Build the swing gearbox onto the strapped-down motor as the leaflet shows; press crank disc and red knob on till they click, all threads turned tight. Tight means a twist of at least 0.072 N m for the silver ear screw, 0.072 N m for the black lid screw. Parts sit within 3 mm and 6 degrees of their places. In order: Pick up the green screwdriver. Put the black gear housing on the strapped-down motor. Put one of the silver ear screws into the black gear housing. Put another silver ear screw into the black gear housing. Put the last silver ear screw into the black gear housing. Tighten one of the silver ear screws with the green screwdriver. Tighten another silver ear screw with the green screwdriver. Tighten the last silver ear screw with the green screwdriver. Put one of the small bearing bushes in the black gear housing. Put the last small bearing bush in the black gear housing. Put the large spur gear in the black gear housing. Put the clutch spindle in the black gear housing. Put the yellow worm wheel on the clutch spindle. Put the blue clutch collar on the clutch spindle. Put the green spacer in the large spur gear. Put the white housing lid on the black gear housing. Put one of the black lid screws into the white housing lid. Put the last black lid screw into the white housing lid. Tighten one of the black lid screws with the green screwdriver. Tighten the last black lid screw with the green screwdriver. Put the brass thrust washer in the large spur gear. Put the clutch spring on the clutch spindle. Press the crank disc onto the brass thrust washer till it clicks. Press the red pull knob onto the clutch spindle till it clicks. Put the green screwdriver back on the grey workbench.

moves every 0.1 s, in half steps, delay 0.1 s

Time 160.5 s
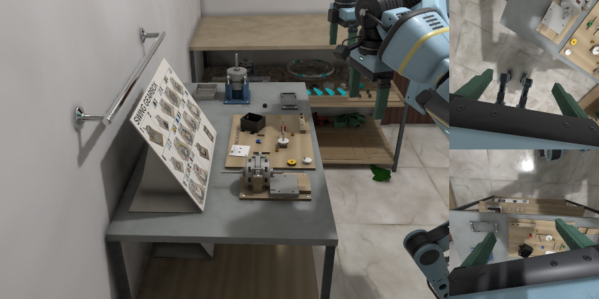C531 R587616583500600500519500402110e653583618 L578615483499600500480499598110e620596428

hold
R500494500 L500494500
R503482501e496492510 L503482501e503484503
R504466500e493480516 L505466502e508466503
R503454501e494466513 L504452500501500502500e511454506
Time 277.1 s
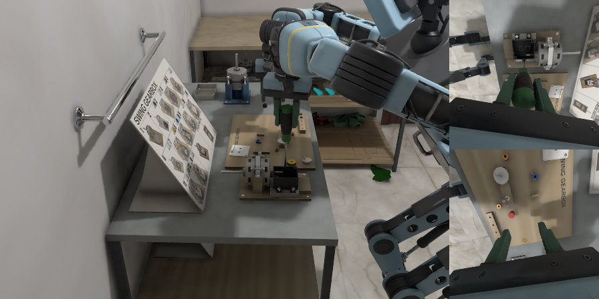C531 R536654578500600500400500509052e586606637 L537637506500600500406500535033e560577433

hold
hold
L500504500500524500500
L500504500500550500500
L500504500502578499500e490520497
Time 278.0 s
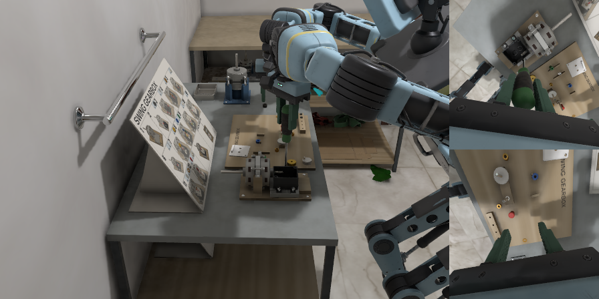C531 R536654578500600500400500509052e586606637 L537637506500600500455500589033e558582431

L500504500500614500500
L500504500500612500500e490524500
L500504500500612500500
L497504500502614499500e493520497
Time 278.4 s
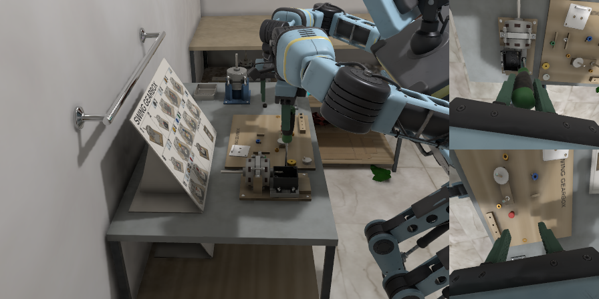C531 R536654578500600500400500509052e586606637 L537637506500600500536500593033e556587431

L497504500502610499500
L500504500500590500500
L500504500501570502500
L500504500501558502500
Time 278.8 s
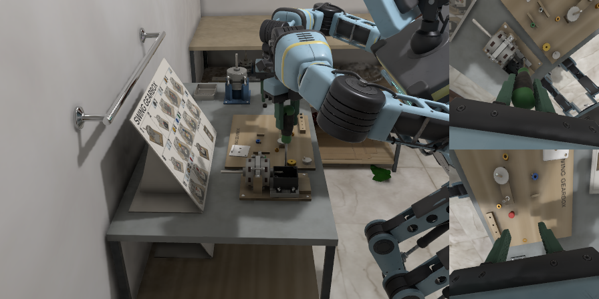C531 R536654578500600500400500509052e586606637 L537637506500600500588500547033e554591431

L497504500500556500500e497510500
L498504501500556500500
L498504501500558500500
L500504500501558502500e499506498
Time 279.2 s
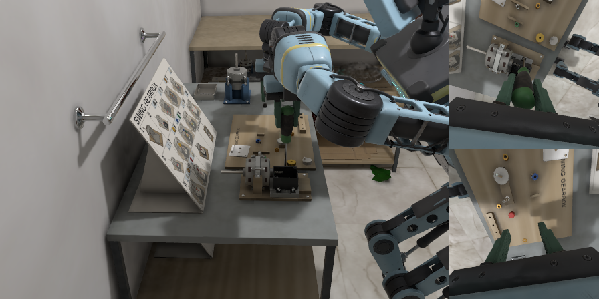C531 R536654578500600500400500509052e586606637 L537637506500600500600500500033e553594431

L500504500501556502500
L500504500500556500500
L497504500500556500500
L497504500500558500500
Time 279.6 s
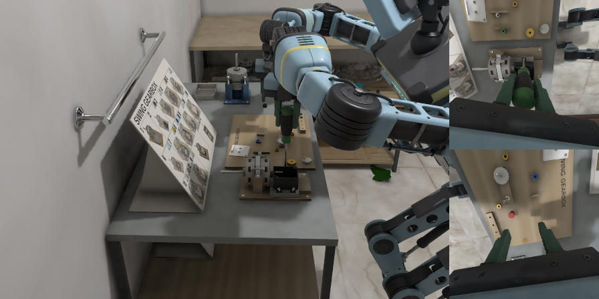C531 R536654578500600500400500509052e586607637 L538637506500600500593500465033e553595431

L499504498500558500500e499506498
L500504500500558500500
L500504500500554500500
L500504500500540500500
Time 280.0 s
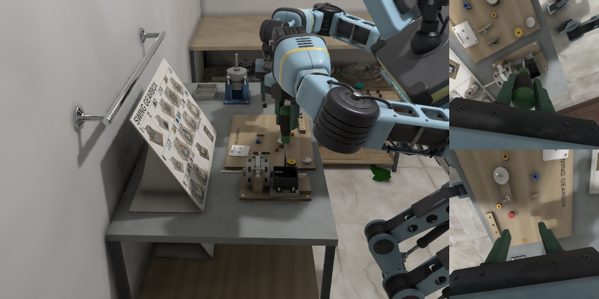C531 R536654578500600500400500509052e586607637 L537637506500600500567500426033e553597431

L500500500500484500500
hold
hold
hold
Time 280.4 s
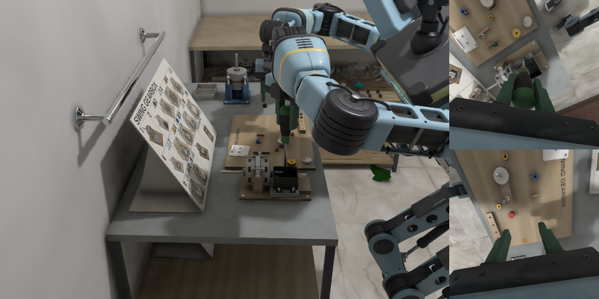C531 R536654578500600500400500509052e586607637 L537637506500600500565500424033e552598432

hold
hold
L498502501500518500500
L497504500500536500500
L497504500500528500500e500500500
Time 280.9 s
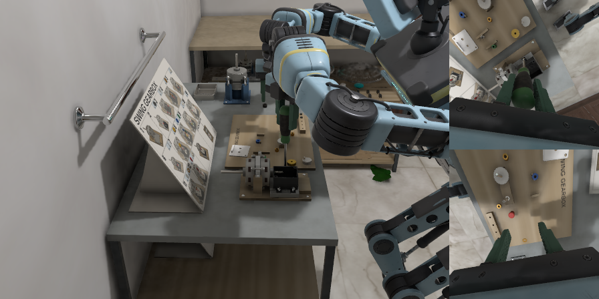C531 R536654578500600500400500509052e586607637 L537637506500600500558500419033e552598432

hold
L500504500
hold
hold
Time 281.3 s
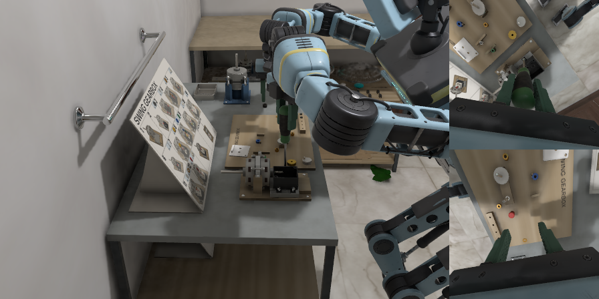C531 R536654578500600500400500509052e586607637 L537637506500600500551500414033e552598432

hold
hold
L499504498500516500500
L499504498500532500500
L497504500500524500500
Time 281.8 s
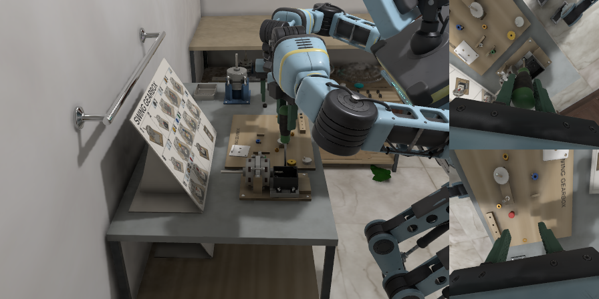C531 R536654578500600500400500509052e586607637 L537637506500600500547500412033e552598432

L498504501500510500500
L500504500
hold
hold
